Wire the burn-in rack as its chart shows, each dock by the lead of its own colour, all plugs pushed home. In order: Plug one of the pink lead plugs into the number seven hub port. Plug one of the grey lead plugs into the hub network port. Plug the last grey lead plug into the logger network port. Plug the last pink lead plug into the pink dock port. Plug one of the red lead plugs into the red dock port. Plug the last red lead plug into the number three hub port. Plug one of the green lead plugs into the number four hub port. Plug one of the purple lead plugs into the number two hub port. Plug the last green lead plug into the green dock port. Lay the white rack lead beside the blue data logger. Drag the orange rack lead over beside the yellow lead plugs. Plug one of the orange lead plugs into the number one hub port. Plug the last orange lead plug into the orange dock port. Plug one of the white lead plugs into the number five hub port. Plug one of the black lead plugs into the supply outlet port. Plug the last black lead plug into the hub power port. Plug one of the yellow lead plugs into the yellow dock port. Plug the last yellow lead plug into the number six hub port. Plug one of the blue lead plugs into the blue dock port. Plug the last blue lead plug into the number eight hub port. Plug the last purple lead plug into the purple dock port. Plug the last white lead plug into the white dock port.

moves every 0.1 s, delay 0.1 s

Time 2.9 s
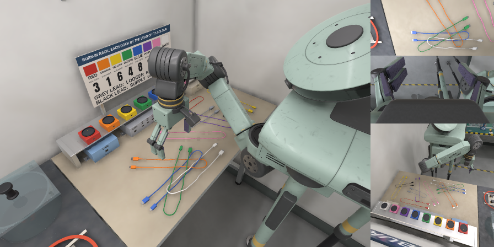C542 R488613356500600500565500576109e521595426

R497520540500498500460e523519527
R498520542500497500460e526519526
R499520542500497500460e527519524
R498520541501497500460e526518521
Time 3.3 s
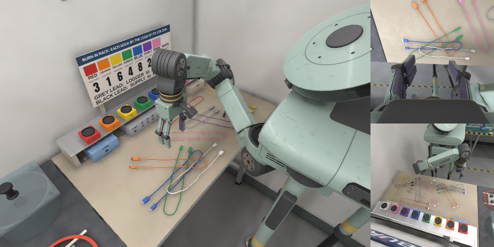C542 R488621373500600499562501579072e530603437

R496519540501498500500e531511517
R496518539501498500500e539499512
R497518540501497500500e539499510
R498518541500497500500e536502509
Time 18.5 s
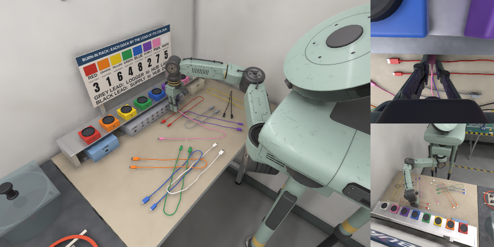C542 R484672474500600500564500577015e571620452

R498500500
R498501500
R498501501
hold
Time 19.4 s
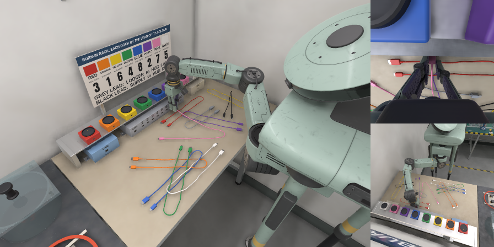C542 R483672474500600500564500577015e570620452

hold
R498501502
hold
R497502502
hold
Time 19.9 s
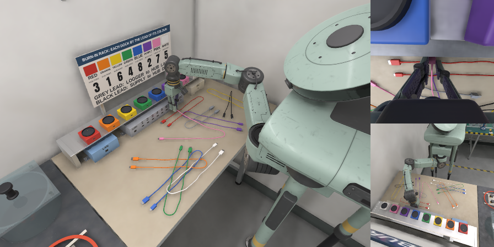C542 R483672474500600500564500577015e570620452

hold
R497502502
hold
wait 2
R497502502
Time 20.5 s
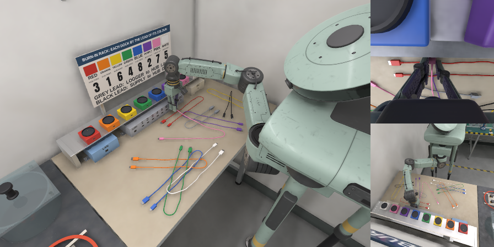C542 R483672475500600500564500577015e569620452

R496501502
hold
R495501502
R495501502e497497499
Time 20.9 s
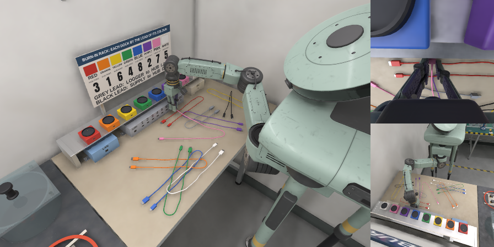C542 R482672475500600500564500577015e569620452

hold
R496501502
hold
hold
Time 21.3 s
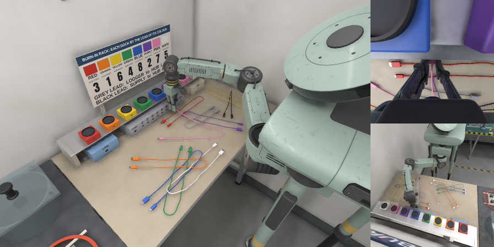C542 R482672475500600500564500577015e568619452

R496501502
R496501503
R495501504
R495501505
hold
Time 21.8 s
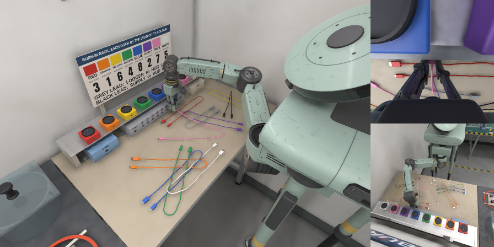C542 R482672475501600499564500577015e568619452

hold
R496501504
R497501503
R498501501
R499502500
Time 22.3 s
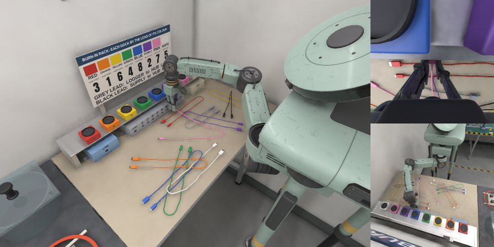C542 R482672475501600499564500577015e568619452

R501502500
R502501499
R502501499
hold
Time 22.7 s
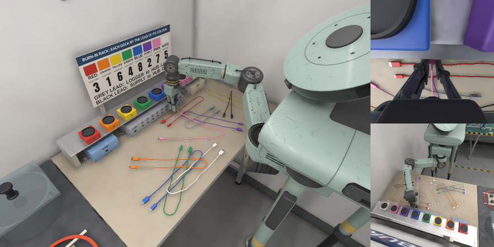C542 R482672475499600501564500577015e569619452

hold
R502501499500500499515
hold
hold
hold
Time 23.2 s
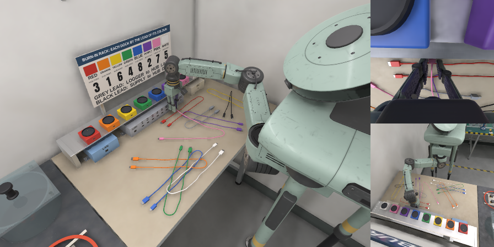C542 R482673475499600501564500577025e570619452

hold
hold
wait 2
R500490499500500500504
R502479499500502500500
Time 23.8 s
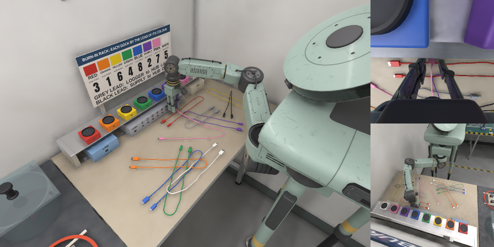C542 R482673475500600501564500577030e570619452

R512475497500507500500
R522479496500513500497e520484493
R528487496499518500500
R527494497499519500500
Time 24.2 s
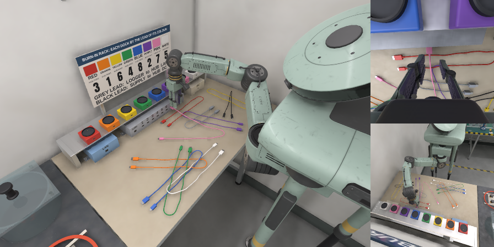C542 R487664474500600501571500570033e574615450

R526498498499519500500
R524499499500518499500
R522499499500518499500
R520500500499518500500
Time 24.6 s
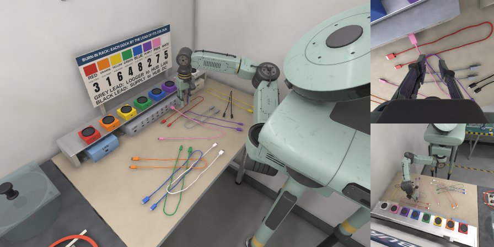C542 R498662473500600501588500548031e584612447

R518500502499518500500e516507499
R518501504500519500500
R517501505500519500500
R517501505500518500500
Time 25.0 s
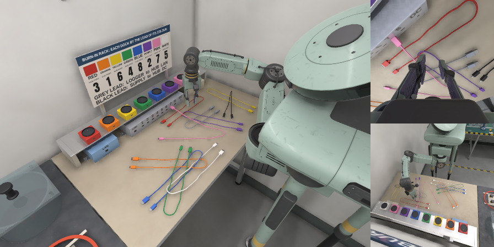C542 R505662473500600500596500526031e591613445

R517500505499518500500
R518500506499519499500
R518501505500519499500
R518502504500518500500e514494491
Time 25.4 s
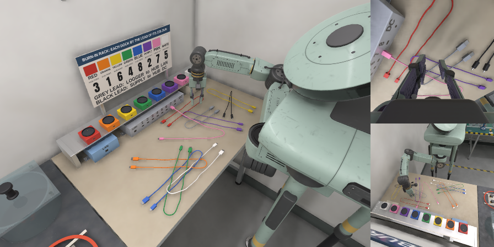C542 R513662475500600500600500495031e597612443

R519502503500518500500
R518501503500518500500e514503494
R516501503500518500500e513511499
R516502504500518500500
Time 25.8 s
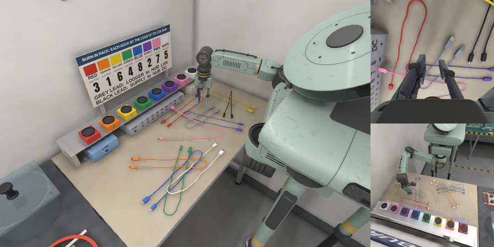C542 R520663477500600500596500472031e603611440

R517502504500519500500
R518503504500519500500
R518506503500519500500
R517509502500517500500
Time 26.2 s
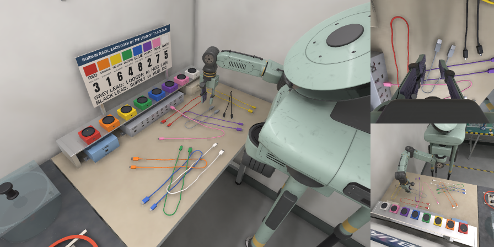C542 R528664478500600500583500445031e608613438

R511514502500511500500
R505517502500505500500
R501513501
hold
